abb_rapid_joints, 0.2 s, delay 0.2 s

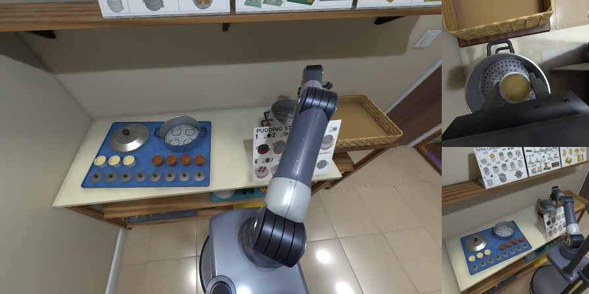R joints 29 72 26 -14 72 56, 654 -384 985, 4 -29 -96, -99 -14 0, 58. Torso joints 577. Base. Head -6 54. Camera 14 145 1593, 58 -6 -81, -10 -99 0
MoveAbsJ [28.7,71.6,26.4,-14.2,71.9,56.2], vmax, fine, tool0;
g_MoveTo 57.5;
Set_torso [577.1];
Set_base [0.0,0.0,0.0];
Set_head [-5.8,54.4];

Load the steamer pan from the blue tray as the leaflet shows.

MoveAbsJ [28.7,72.2,26.7,-14.2,71.0,56.5], vmax, fine, tool0;
g_MoveTo 47.8;
Set_base [0.1,0.0,0.0];
Set_head [-5.7,54.4];
